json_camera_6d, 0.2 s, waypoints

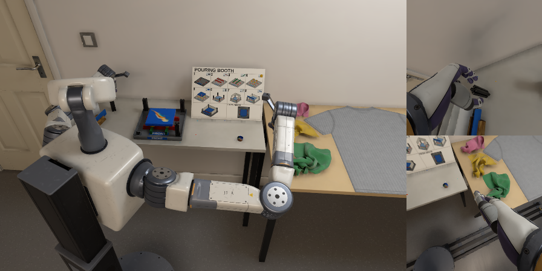R 245 22 1196, -53 63 56, 68 -7 73, 28, tips 55 104 74, 26 141 101, 4 153 102, -18 145 98, -40 123 85. L -526 -251 1708, -5 74 67, 25 66 -70, 47, tips 15 -16 125, 24 -78 126, 6 -78 125, -10 -40 66, -22 -39 59. Base. Camera 1846, -1 -76 -65
{"right": {"position": [0.245, 0.022, 1.196], "rotation": [-0.496, -0.773, 0.395, 0.685, -0.069, 0.725], "gripper": 0.028, "thumb": [0.055, 0.104, 0.074], "index": [0.026, 0.141, 0.101], "middle": [0.004, 0.153, 0.102], "ring": [-0.018, 0.145, 0.098], "little": [-0.040, 0.123, 0.085]}, "left": {"position": [-0.526, -0.251, 1.708], "rotation": [0.966, -0.133, 0.221, 0.253, 0.663, -0.704], "gripper": 0.047, "thumb": [0.015, -0.016, 0.125], "index": [0.024, -0.078, 0.126], "middle": [0.006, -0.078, 0.125], "ring": [-0.010, -0.040, 0.066], "little": [-0.022, -0.039, 0.059]}, "base": [0.000, 0.000, 0.000]}

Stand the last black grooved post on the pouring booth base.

{"right": {"position": [0.245, 0.022, 1.197], "rotation": [-0.496, -0.773, 0.395, 0.685, -0.069, 0.726], "gripper": 0.028, "thumb": [0.055, 0.104, 0.074], "index": [0.026, 0.143, 0.097], "middle": [0.004, 0.153, 0.103], "ring": [-0.018, 0.145, 0.098], "little": [-0.040, 0.123, 0.085]}, "left": {"position": [-0.565, -0.249, 1.715], "rotation": [0.909, -0.260, 0.326, 0.417, 0.592, -0.689], "gripper": 0.048, "thumb": [0.014, -0.016, 0.125], "index": [0.024, -0.078, 0.125], "middle": [0.006, -0.078, 0.125], "ring": [-0.010, -0.040, 0.066], "little": [-0.021, -0.039, 0.060]}, "base": [0.000, 0.000, 0.000]}
